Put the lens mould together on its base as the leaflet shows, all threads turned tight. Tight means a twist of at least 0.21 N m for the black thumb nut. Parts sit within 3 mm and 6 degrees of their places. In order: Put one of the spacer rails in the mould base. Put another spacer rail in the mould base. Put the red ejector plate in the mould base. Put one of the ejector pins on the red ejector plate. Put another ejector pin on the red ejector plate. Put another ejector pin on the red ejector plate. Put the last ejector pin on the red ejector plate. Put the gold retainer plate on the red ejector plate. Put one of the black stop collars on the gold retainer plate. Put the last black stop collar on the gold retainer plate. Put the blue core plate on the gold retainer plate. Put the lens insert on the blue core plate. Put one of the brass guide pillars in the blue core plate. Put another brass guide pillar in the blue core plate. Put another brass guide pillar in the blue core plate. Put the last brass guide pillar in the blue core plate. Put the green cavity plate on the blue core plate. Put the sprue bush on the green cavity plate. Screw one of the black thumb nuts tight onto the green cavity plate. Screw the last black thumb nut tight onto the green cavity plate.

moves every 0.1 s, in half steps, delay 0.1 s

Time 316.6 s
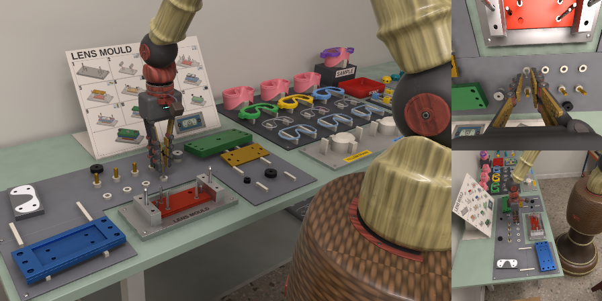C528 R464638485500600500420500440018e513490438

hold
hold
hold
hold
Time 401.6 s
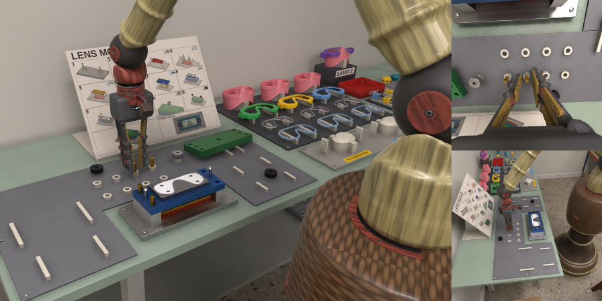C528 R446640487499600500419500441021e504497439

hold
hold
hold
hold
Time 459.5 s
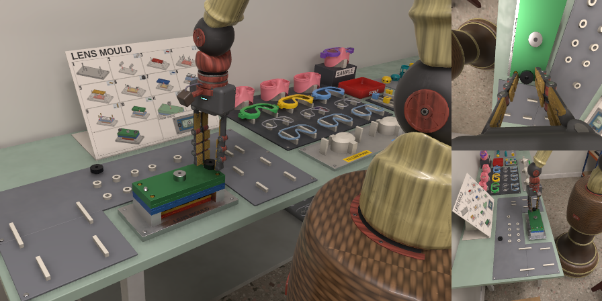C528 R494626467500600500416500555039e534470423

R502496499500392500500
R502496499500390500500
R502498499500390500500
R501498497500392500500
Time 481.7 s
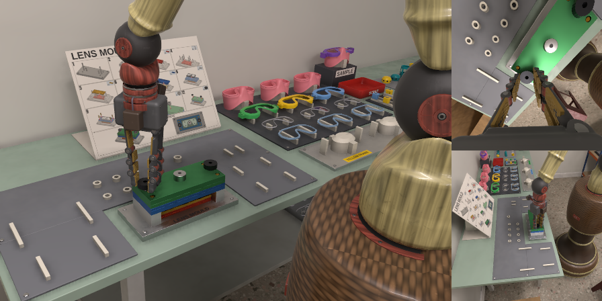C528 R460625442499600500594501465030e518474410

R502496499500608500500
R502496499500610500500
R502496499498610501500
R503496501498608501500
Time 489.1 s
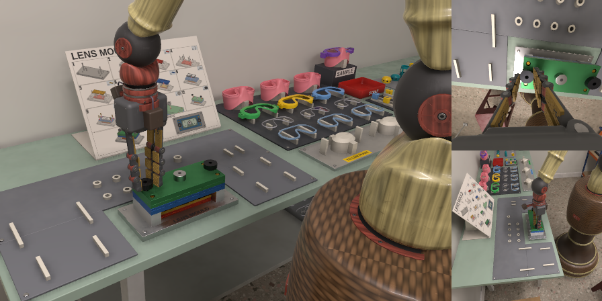C528 R461625442500600500570500572030e518474410

R500498500500586500500
R500498500500604500500
R500498500501608502500
R500498500501610502500
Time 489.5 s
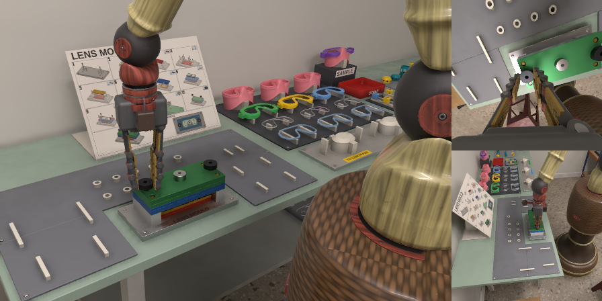C528 R460625442500600500597500526030e518474411

R501498502500610500500
R501498502500608500500
R503498501501608502500
R503498501501610502500
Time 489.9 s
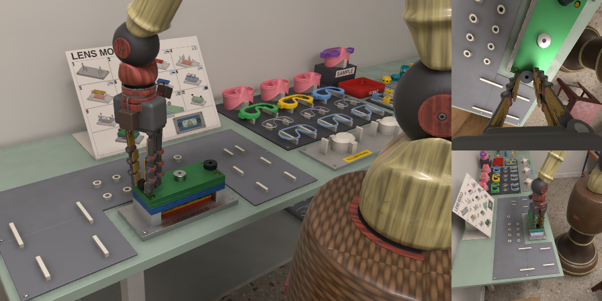C528 R460625442500600500579500438030e518474411

R503498501500610500500
R503498501500608500500
R504498500500608500500
R504498500500610500500
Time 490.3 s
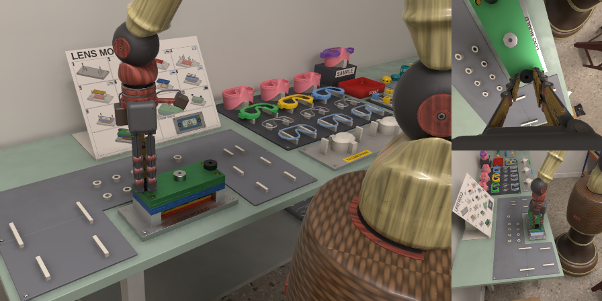C528 R460625442500600500518500402030e518474411

R504498500500610500500
R504498500500608500500
R505498497500608500500
R505498497502610499500
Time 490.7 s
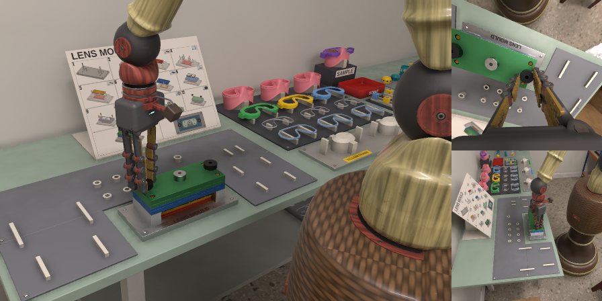C528 R460625443500600500440500420030e518474411

R505498497500610500500
R504498496500608500500
R503498496499608498500
R503498496500610500500
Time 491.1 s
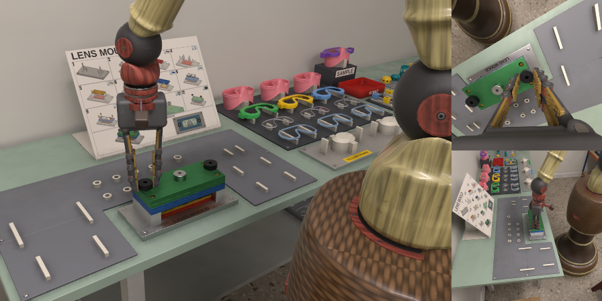C528 R460625443499600500401499489030e518474411

R503498496500610500500
R503498496498608501500
R503498496498608501500
R500498496500608500500
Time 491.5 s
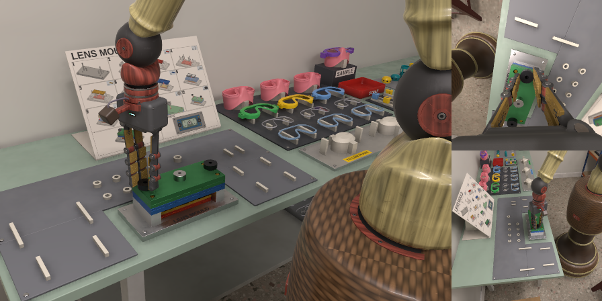C528 R461625443499600500425499566030e518474411

R500498496500610500500
R500498496498610501500
R501498497500602500500
R499498498500562500500
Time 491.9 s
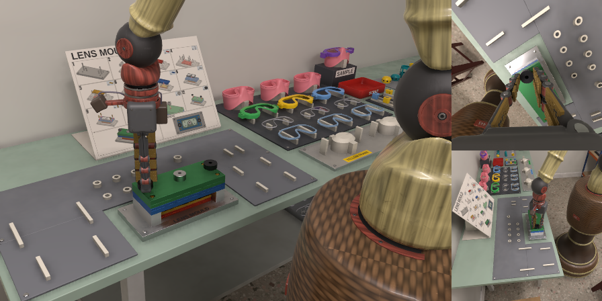C528 R461625442500600500497500600030e518474411

R499498498500522500500
hold
hold
R499498498501498502510
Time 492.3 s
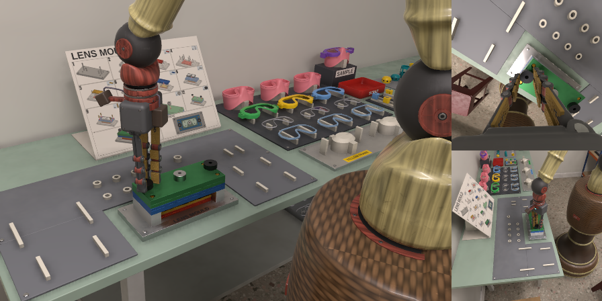C528 R461625442500600500525500597030e518474411

R499498498501498502509
hold
hold
hold
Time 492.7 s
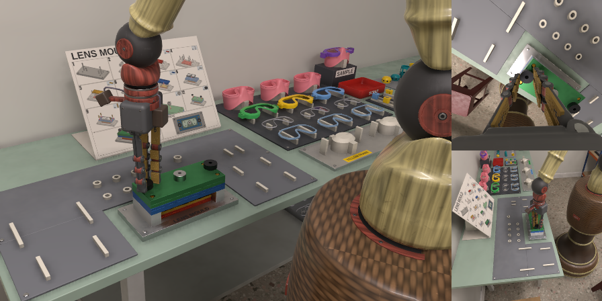C528 R461625442500600500525500597031e518474411

R502496499
R504496500500492500500
R504496500498454501500
R503496501498414501500
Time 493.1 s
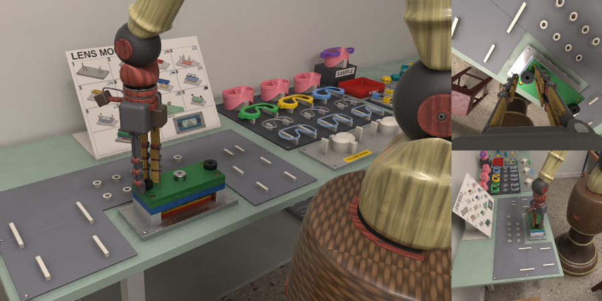C528 R461625442500600500518500598039e518474411

R501496502500396500500
R501498502500392500500
R503498501500390500500
R503496501500390500500
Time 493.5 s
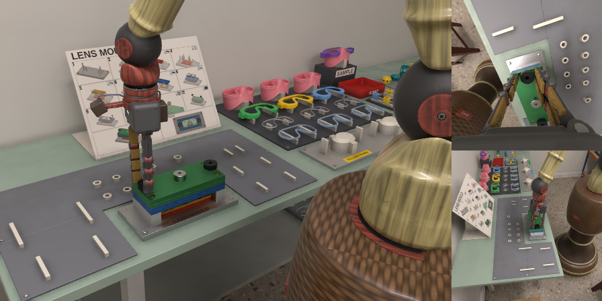C528 R461625442500600500444500583039e518474411

R503496501500392500500
R501496502500392500500
R500498500500392500500
R500498500500390500500
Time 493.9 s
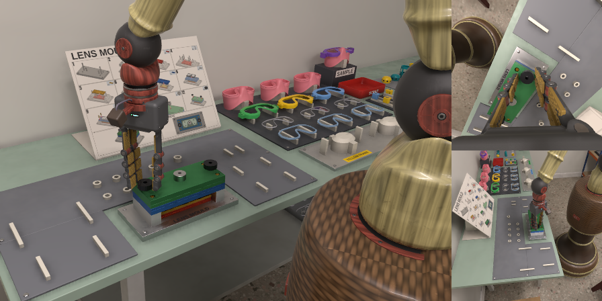C528 R461625442500600500403500525039e518474411

R502498499500390500500
R503496501500392500500
R503496501500392500500
R500496500500392500500
